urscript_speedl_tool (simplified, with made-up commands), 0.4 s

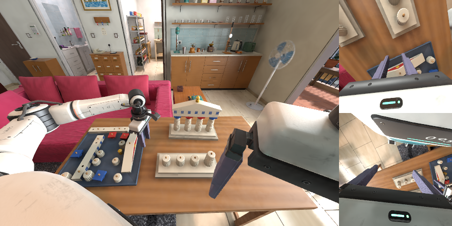R 139 220 41, 0 100 0, -87 0 49, 128. L -129 485 386, 0 100 0, -28 0 -96, 45. Base. Camera 593, 0 61 79, 100 0 0

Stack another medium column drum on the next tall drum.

right: speedl(in_tool([0.000, 0.000, 0.000, 0.00, 0.00, 0.00]), a=5)
right: rq_move(0)
left: speedl(in_tool([-0.227, 0.006, 0.042, 0.01, 0.01, -0.36]), a=5)
left: rq_move(164)
set_base([0.000, 0.000, 0.000])
